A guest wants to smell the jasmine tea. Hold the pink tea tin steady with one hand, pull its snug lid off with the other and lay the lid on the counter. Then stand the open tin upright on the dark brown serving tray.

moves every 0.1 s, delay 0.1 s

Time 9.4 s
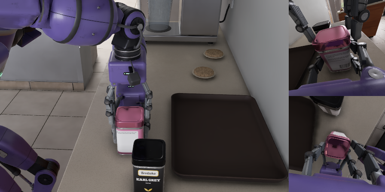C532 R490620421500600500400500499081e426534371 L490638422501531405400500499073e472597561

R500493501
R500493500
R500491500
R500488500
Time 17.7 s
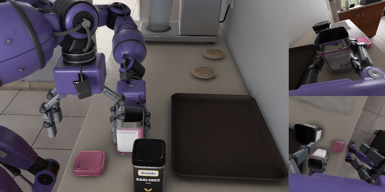C532 R469606385500600500400500499128e398561343 L490638423501531405400500499073e472598561

L500500500500500500490
L500500500500500500490
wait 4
L500498500
L500495500
L500490500
R500500500 L500486500
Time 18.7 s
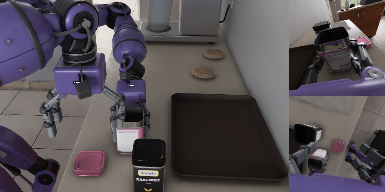C532 R469606385500600500400500499128e398561343 L490637423501531405400500499073e472597561

L500482500
L500481500
L500483500
L499486500
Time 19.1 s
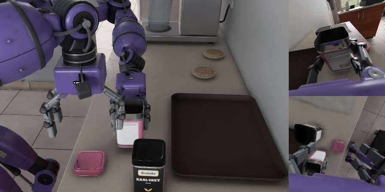C532 R469606385500600500400500499128e398561343 L490629423501531405400500499073e473589562

L500489500
L500493500
L500496500
hold
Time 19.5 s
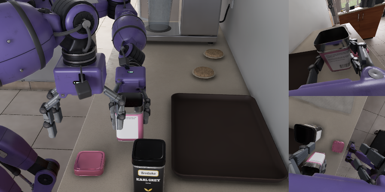C532 R469606385500600500400500499128e398561343 L490626423501531405400500499073e473586562

hold
L506500502500501500500
L514499504e498513503
L527499508499502500500e497522502
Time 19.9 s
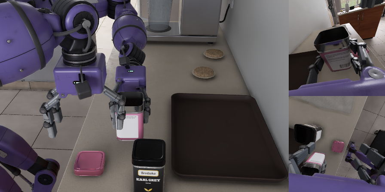C532 R469606385500600500400500499128e398561343 L491625423500531405400500500073e473587562

L538500511499504500500
L546500513499504500500
L549500513500504500500
L550500513500504500500
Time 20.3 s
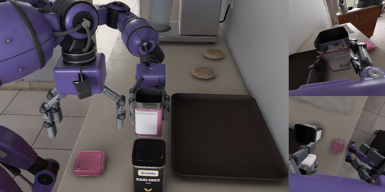C532 R469606385500600500400500499128e398560343 L506625428495531405400500505073e472598561

L550500513500504500500
L551501513500503500500
L550502513500503500500
L544507511500503499500
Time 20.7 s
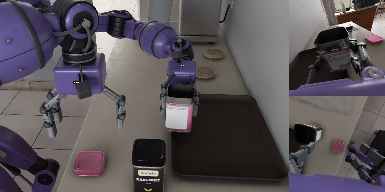C532 R469606385500600500400500499128e398560343 L528625434488531406401500513073e475603550

L538512509500502499500
L526517506501501500500
L514519503
L506517500
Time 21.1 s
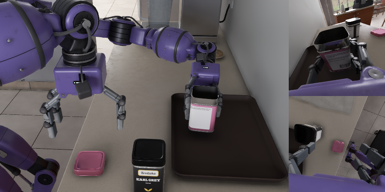C532 R469606385500600500400500499128e398560343 L544630438483530406401500517073e478604532

L502513500
L501508500
L501504500
hold
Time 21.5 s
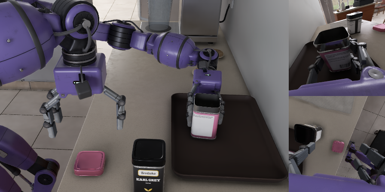C532 R469606385500600500400500499128e398560343 L546637438484531406401500517073e478606527

hold
L499501500500500500540
L499501500500500500540
L500501500500500500540
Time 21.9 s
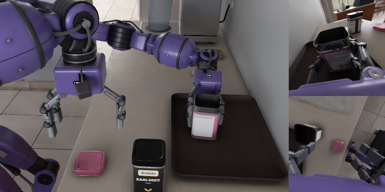C532 R469606385500600500400500499128e398560343 L546637438484531406401500517073e478606527

L500501500500500500540
L500500500500500500540
L500500500500500500526
hold
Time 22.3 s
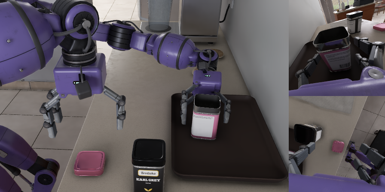C532 R469606385500600500400500499128e398560343 L546637438484531406401500517114e478606527

hold
hold
L501498502
L501497504
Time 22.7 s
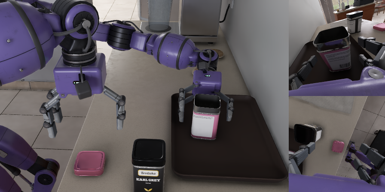C532 R469606385500600500400500499128e398560343 L546637438484531406401500517128e478606527

L502494510
L502490516
L504482524
L504476528
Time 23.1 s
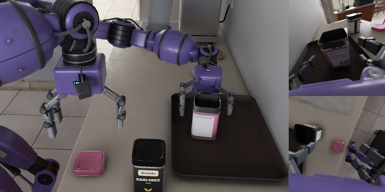C532 R469606385500600500400500499128e398560343 L547633443484531406401500517128e478605530

L505470529
L504467527
L504466524
L503468521
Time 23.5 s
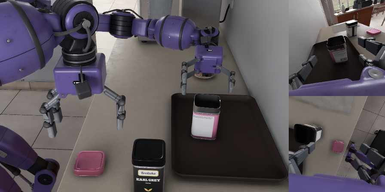C532 R469606385500600500400500499128e398560343 L549620456485531406401500516128e478599539

L503476515
L502484509e501488503
L501493504
hold
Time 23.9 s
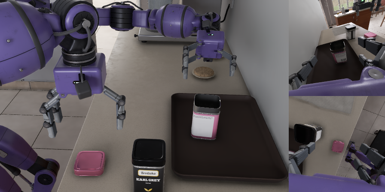C532 R469606385500600500400500499128e398560343 L550611462485531406401500516128e478593543

hold
hold
hold
hold
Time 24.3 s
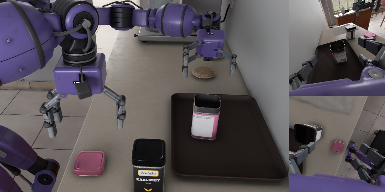C532 R469606385500600500400500499128e398560343 L550611462484531406401500517128e478592543

L500500500
hold
hold
hold
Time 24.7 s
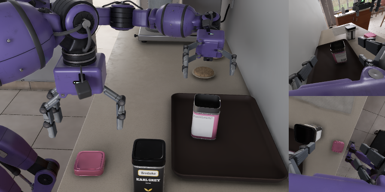C532 R469606385500600500400500499128e398560343 L550611462484531406401500517128e478592543

done
